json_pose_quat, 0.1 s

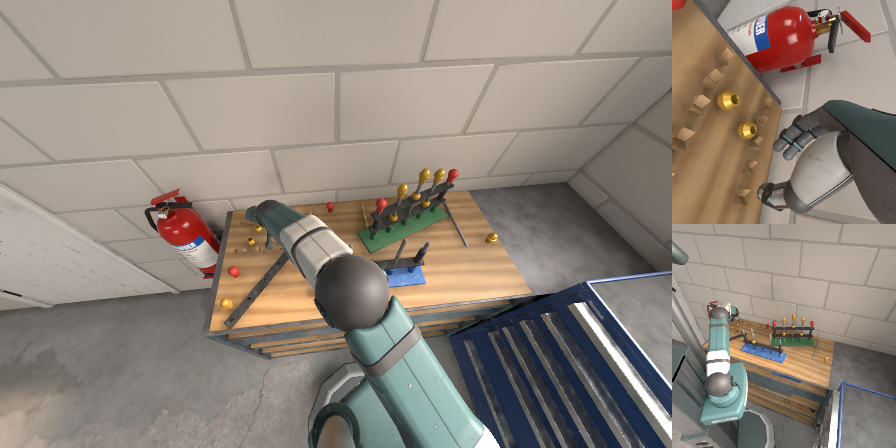R 75 762 119, 42 27 -87, -56 83 -1, 39, tips 15 20 124, 24 74 125, 6 74 126. Base. Head 53 54. Camera -17 232 763, 35 47 -81, 80 -60 0
{"arm": {"position": [0.075, 0.762, 0.119], "rotation": [0.249, -0.281, 0.924, 0.071], "gripper": 0.039, "thumb": [0.015, 0.020, 0.124], "index": [0.024, 0.074, 0.125], "middle": [0.006, 0.074, 0.126]}, "base": [0.000, 0.000, 0.000], "head": [0.932, 0.949]}

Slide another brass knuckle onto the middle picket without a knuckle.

{"arm": {"position": [0.046, 0.803, 0.097], "rotation": [0.249, -0.296, 0.919, 0.081], "middle": [0.006, 0.073, 0.126]}}
